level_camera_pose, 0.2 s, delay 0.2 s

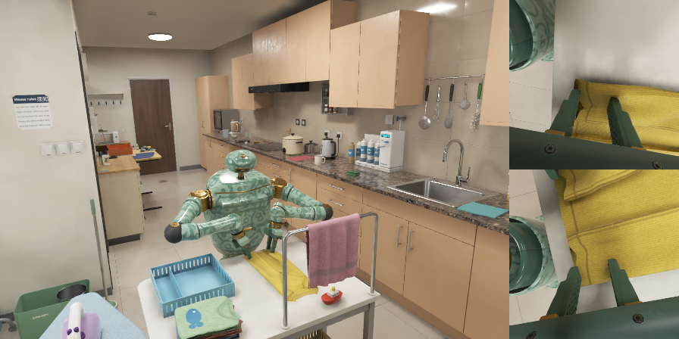R -61 803 1536, 30 94 15, 44 1 -90, 36. L 59 802 1593, -22 97 -11, 44 0 -90, 36. Base. Camera 824, -1 22 97, 100 3 0
R485701634530594515544501410036 L515701648478597489544500410036 B500500500

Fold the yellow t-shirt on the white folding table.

R485702634 L515702648
